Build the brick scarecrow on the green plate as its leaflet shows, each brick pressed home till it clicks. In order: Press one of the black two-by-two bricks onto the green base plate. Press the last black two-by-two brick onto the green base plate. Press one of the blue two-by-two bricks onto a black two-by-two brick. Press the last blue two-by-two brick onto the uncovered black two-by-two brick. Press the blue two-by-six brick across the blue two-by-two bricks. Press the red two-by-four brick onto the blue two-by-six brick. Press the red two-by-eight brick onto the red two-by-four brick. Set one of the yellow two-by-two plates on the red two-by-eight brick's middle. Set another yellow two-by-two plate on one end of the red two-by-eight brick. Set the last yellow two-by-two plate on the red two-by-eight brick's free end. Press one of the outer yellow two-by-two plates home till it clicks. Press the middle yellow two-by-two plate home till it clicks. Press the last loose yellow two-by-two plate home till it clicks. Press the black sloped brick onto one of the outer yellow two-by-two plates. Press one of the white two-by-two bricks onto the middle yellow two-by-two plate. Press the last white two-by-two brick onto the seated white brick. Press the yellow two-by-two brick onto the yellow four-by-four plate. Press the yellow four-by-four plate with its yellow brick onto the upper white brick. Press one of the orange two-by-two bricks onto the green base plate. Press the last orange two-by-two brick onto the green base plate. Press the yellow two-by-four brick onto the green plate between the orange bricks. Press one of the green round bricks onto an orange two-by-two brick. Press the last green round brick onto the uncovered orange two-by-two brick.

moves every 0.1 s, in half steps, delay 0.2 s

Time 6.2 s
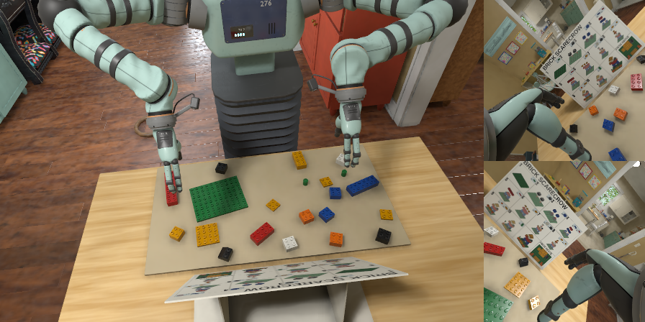C548 R452641369500600501509501400080t513490603i518589604m503590605e392568430 L552640381500600501491500600080t513510603i518411604m503410605e614586441

B509496501
hold
hold
hold
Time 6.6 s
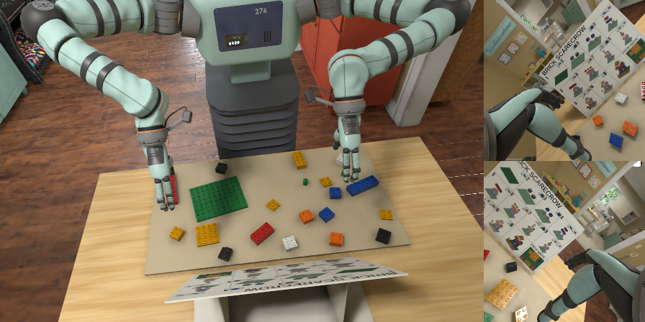C548 R449641357500600501510501400080t513490603i518589604m503590605e390568420 L549640370500600501490500600080t513510603i518411604m503410605e611586433

hold
hold
hold
hold
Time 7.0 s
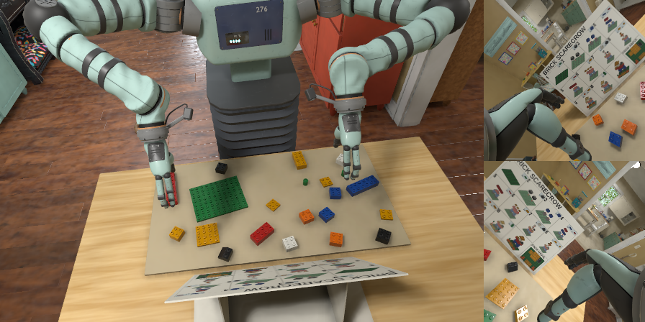C548 R450640358500600500510500400080t513490603i518589604m503590605e390568420 L549639371500600500490500600080t513510603i518411604m503410605e611586432

hold
hold
hold
E501511
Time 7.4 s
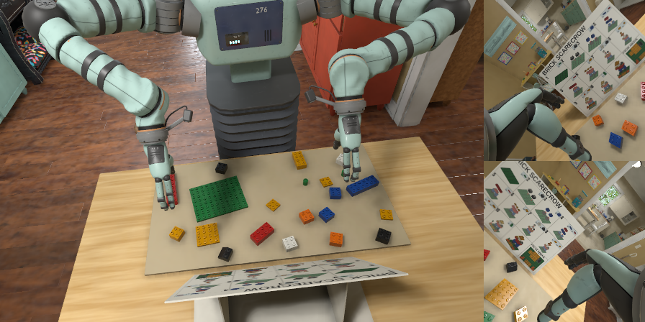C548 R450641357500600501510501400080t513490603i518589604m503590605e390568420 L549640371500600500490500600080t513510603i518411604m503410605e611586432

E504537
E507571
E511602
E513621
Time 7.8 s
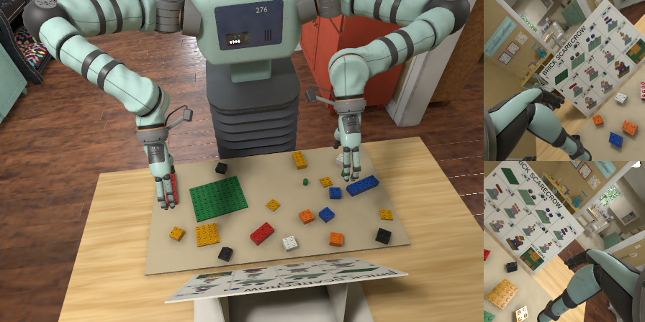C548 R450640357500600501510501400080t513490603i518589604m503590605e390568420 L549640371500600500490500600080t513510603i518411604m503410605e611586432

E513625
E512613
E509587
E505551
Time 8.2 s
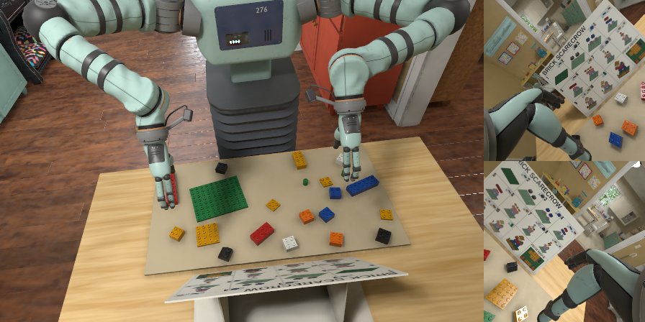C548 R450640357500600500510500400080t513490603i518589604m503590605e390568420 L549639371500600500490500600080t513510603i518411604m503410605e611586432

hold
hold
hold
hold
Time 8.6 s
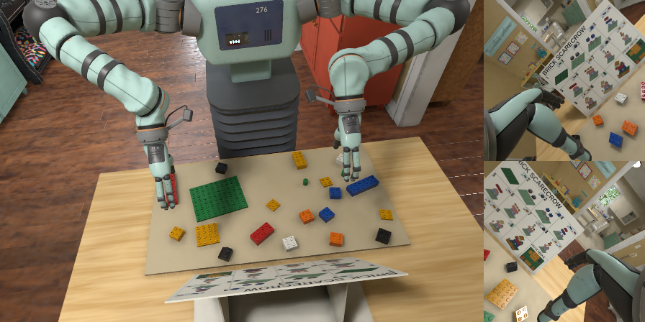C548 R450640357500600501510501400080t513490603i518589604m503590605e390568420 L549640371500600500490500600080t513510603i518411604m503410605e611586432

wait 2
L513514495500506500500t500497501i500503501m500503500
L525534488500512500500t500495501i500505501m500505500
L538552482500520500500m500505500
L549566477500524500500t500494500i500505500m500505500
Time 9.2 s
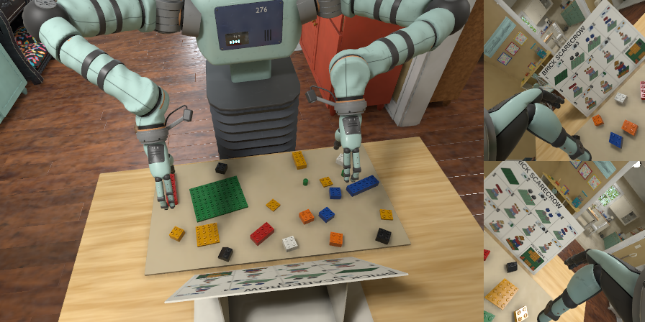C548 R450640357500600500510500400080t513490603i518589604m503590605e390568420 L550641370500600500492500600080t513510603i518412604m503411605e611587433

L553574475498526500500t500495500i500505500m500505500
L555576475498528500500t500496501i500502500m500502500
L555578475498528502500t500487501i500508501m500505500
L555578473498528502500t500499500i500501500m500502500
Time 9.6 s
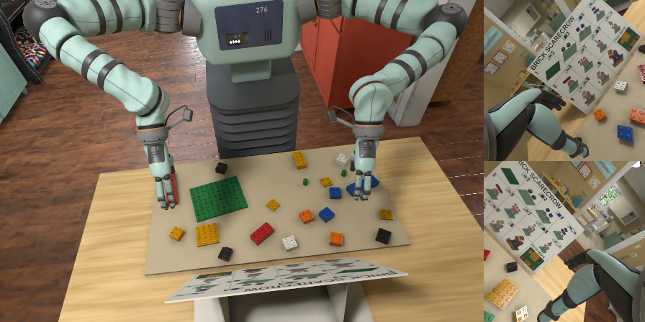C548 R450640357500600500510500400080t513490603i518589604m503590605e390568420 L560655365500600501509499600071t513502604i518419605m503418605e615596438

L555576473498528500500m500501500
L553576473498528500500t500506499i500497499
L551572475500526500500
L547564477498522500500i500499500
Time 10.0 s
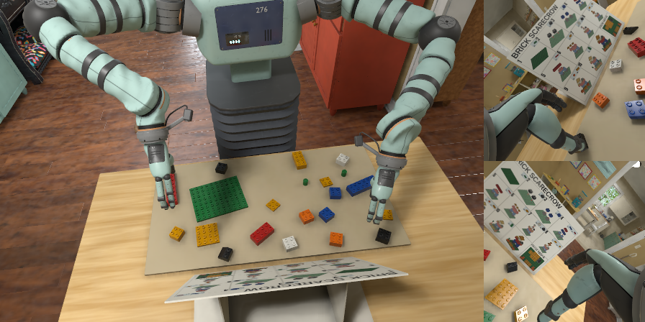C548 R450640357500600500510500400080t513490603i518589604m503590605e390568420 L572673358500600500531500595064t513498605i518422606m503421605e616603439

L532550485498514500500
L515534493498508500500
L506516501
L502502502
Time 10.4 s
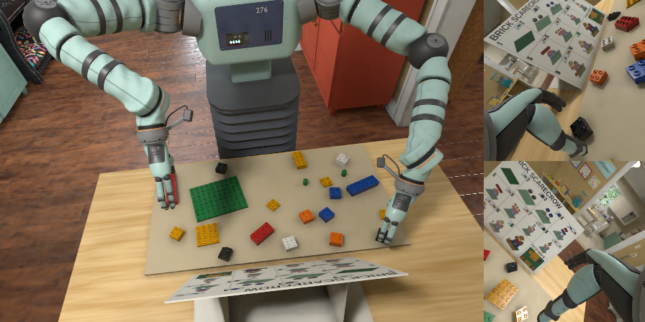C548 R450640357500600500510500400080t513490603i518589604m503590605e390568420 L581687353500600501545500589068t513501604i518420605m503421605e611613437

hold
L498496502
hold
hold
